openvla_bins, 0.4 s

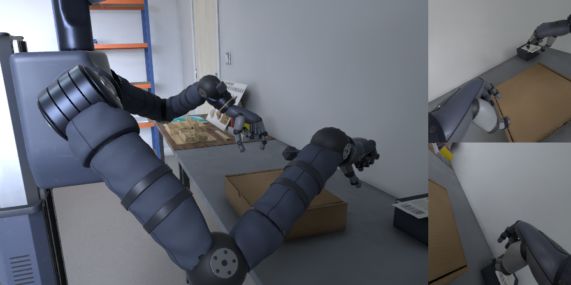R 349 77 801, 50 72 48, 40 -68 61, 22, tips 15 21 124, 15 72 125, 6 43 74, -10 40 66, -21 39 59. L 115 12 994, 12 99 -5, -99 11 -13, 29, tips 15 -16 124, 15 -77 125, 6 -43 74, -10 -40 66, -21 -39 60. Base. Camera 433, -4 -97 -25

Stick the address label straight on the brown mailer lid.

135 138 113 151 162 127 56 128 124 130 127 131 129 128 128 130 128 128 129 128 128 130 133 123 140 125 131 130 56 128 122 127 128 134 127 128 128 126 128 128 126 128 128 127 128 128 128
